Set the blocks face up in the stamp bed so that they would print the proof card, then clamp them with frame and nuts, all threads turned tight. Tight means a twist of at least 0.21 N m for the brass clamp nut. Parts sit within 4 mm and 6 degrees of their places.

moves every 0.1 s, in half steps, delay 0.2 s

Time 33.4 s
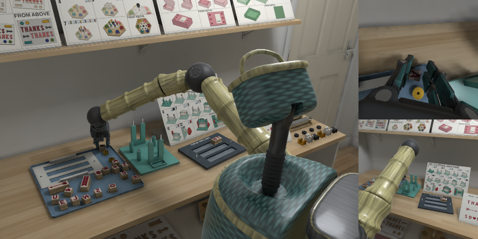C526 R413713617494585552599500511028e523611568

hold
hold
R500492500
R500478500
R499456497
R501438498e515474496
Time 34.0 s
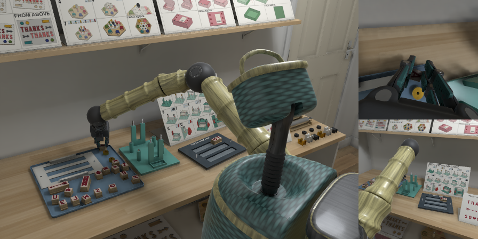C526 R413712617494585552599500511026e523611567

R503428499e520470496
R505426498e522466495
R515428496e529462496
R527426495e538458499
R540432495e548456501
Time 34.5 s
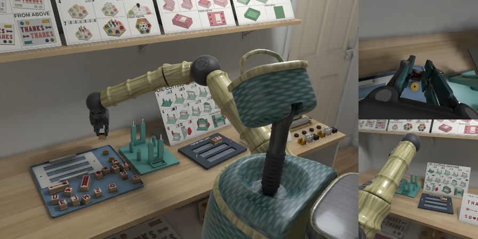C526 R414695617494585552599501511026e527603566

R547444494e553458501
R552464494e554466504
R554484493e550474507
R554496495501500498500e549478508
R554500495e547482509
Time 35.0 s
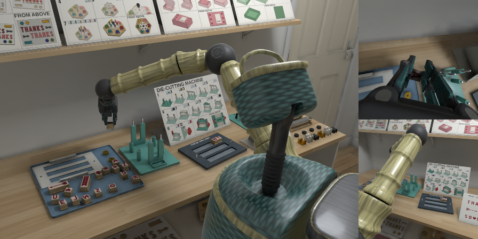C526 R426681615493585553599501512026e540592567

R554500495e547484509
R554500495
R553498497
R553500497498502499500
R554500499498510499500
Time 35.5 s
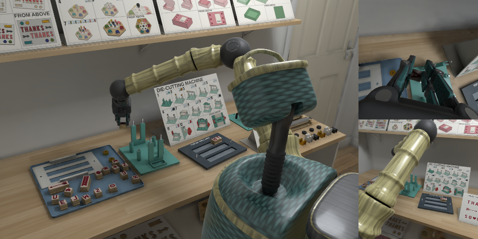C526 R441681614493585553599500512026e554587569

R554500499500522500500e527490500
R554498499501536498500e510490494
R555498500501550498500e495488488
R556500498499560497500
R558500499498564499500
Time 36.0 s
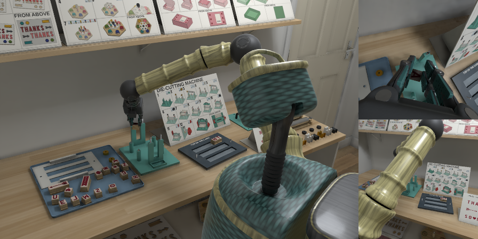C526 R456681614504585553600501492026e563583569

R555498500500566500500e480494490
R557498501501568498500e483500494
R555498500501568498500e486504497
R555498500499568497500e491504500
R555498500499566497500e494506504
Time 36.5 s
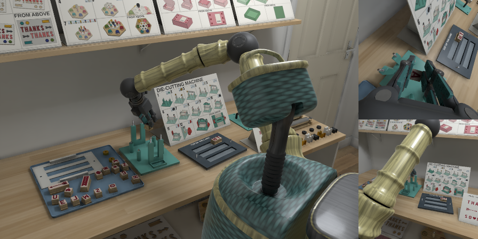C526 R472681614533585541577501436026e559581566

R553500501501566498500e501508507
R553500501500568500500
R555498502498568499500
R554498504498566499500
R550500502501566498500e523512516
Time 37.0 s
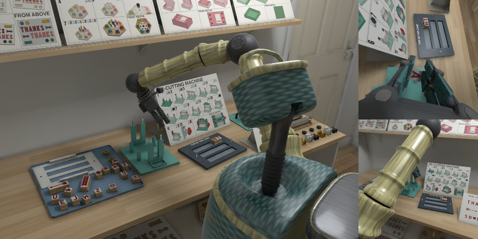C526 R487681614551585514525500403026e560582567

R549498504501568498500e532512518
R551500505498566499500e537510516
R548498506500566500500e542508514
R548498506500564500500e548506515
R547498508500564500500e552504512
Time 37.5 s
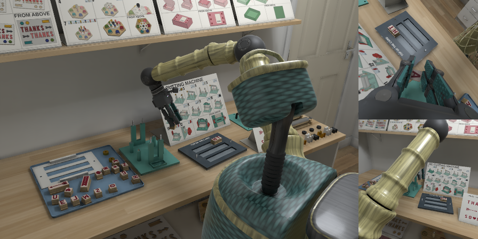C526 R501681616549585481463500407026e568585571

R547500508500566500500e557504510
R547500509500566500500e563504508
R547498509500564500500e568502506
R546498511500564500500
R545498513500564500500
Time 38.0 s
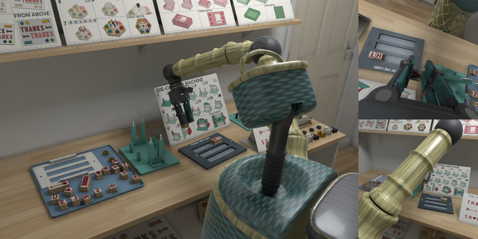C526 R514681618529585456416500446026e583586574

R545498513500564500500
R546498516500566500500e581496493
R546498516500566500500e583496489
R541498516500560500500e575494483
R524498510500536500500e544496488
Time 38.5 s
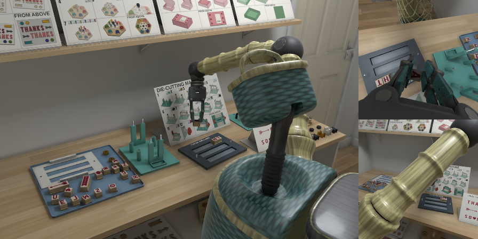C526 R527681622498585447400500505026e603585573

R508498502500512500500
hold
hold
R518508509500526500500
R538520518500554500500
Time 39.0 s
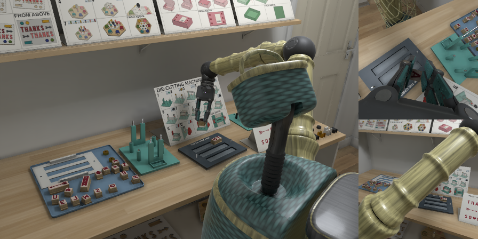C526 R531681624486585449404500528026e613584571

R546536520502564501500
R542550518502558501500e559504484
R531560515500546500500e543512494
R522562510500532500500e525516503
R513556506501518498500e511516510
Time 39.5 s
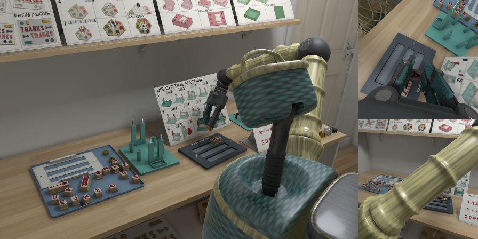C526 R541690629464584461427500568026e625584568

R504548502501508498500e503518512
R500534500e498512508
R501518498
R501504498502500501500
hold
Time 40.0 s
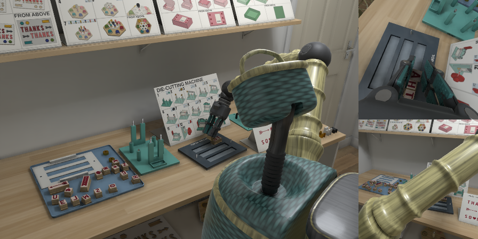C526 R543703630460585465436501576026e628589570

hold
hold
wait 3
R496498498
hold
R499498497
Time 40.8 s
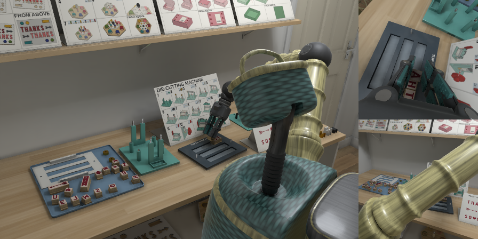C526 R543704630459585466436500576026e629589570

hold
hold
R501506498505500504500
R500514496509498509500
R503518495514498511500
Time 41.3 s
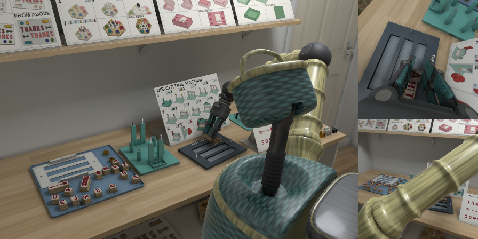C526 R543704630459585466436499576026e628589570

R502520496514500511500
R502520496511500510500
R504518497508500506500
R506512496
R506506496498500499500
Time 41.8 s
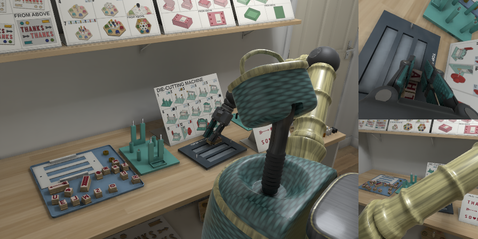C526 R544709629451584475436485575026e637592569

R500504500491500491500
R496506505485500486500
R493508505485500486500
R496506505487500489500
hold
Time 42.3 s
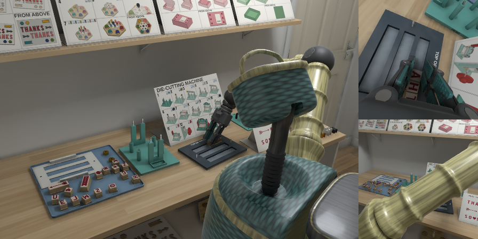C526 R544712630457585469435495576026e633593571

hold
hold
R500500500500500500510
hold
hold
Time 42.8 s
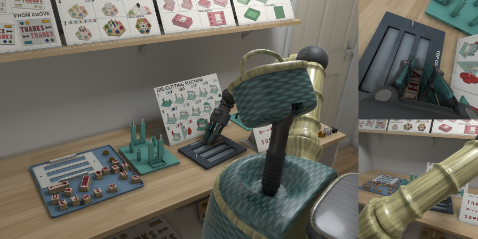C526 R544712630460585465435500576026e628593573

hold
R499498497
hold
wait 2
R500490500e505498498
R498478499e505492494
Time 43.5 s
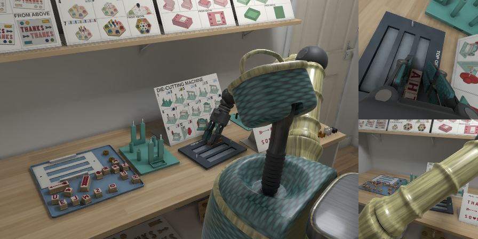C526 R544712630460585465435500576036e627593573

R495456497500498500500e500482487
R485436495500494500500e493474483
R461426492501484498500e476474490
R436428489501474498500e453480501
R412446484500462500500e425490517
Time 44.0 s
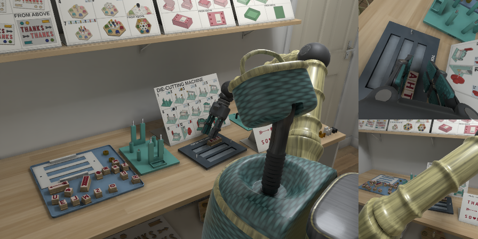C526 R542702630461585464432500574036e628590571

R394462480500454500500e403502526
R386480478498450499500
R386494473498448499500
R386500469499448502500
R390500466499448502500
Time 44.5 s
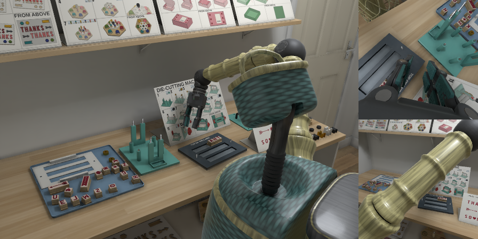C526 R515690625479585451409501541036e606587575

R393498464499448502500
R394500462502448501500e386522500
R394500457502448501500
R397500456500448500500
R400500454499450502500
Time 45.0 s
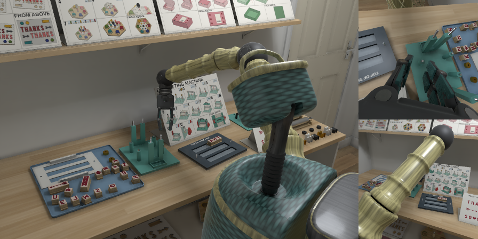C526 R485691616505585447400501491036e572593578

R401500452499450502500
R403500448500448500500e394526471
R406500447500448500500e399526466
R405500443500448500500e401524456
R409500440502450501500e406522452
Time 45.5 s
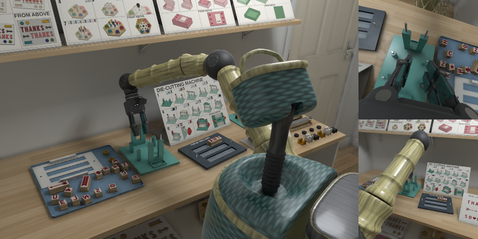C526 R458691603530585456417500445036e541599572

R409500436502448501500e407522448
R412498435500448500500
R412500433500448500500
R413500431500448500500
R415500428500450500500
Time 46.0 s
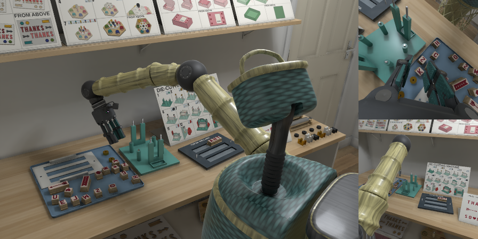C526 R433690586547585475453500412036e514606558

R415500423500448500500e432520434
R419500420502448501500e437518434
R419500419502448501500
R421500415500448500500
R421502411499448502500
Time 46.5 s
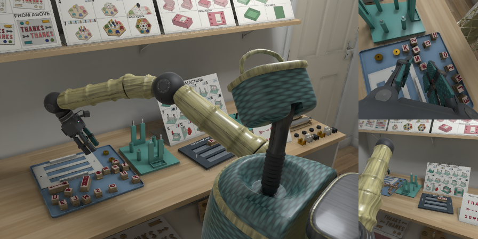C526 R409690566553585501501500400036e494612540

R427506413499450502500
R434514417500452500500e461516434
R448532433502464501500e468522451
R463548453502476501500e478526467
R481552475499486502500
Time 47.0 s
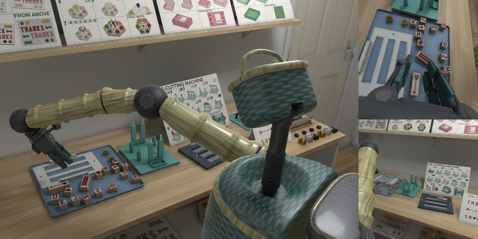C526 R390693542548584524546500411036e480616519

R494550490499494502500
R498534499
R500518500
R500506500
hold
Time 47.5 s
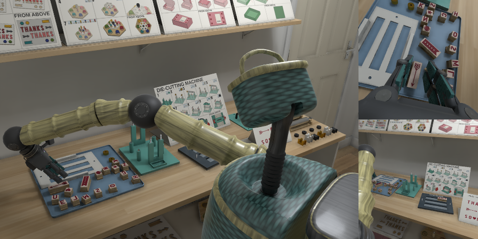C526 R386705538545585529554500416036e476623514

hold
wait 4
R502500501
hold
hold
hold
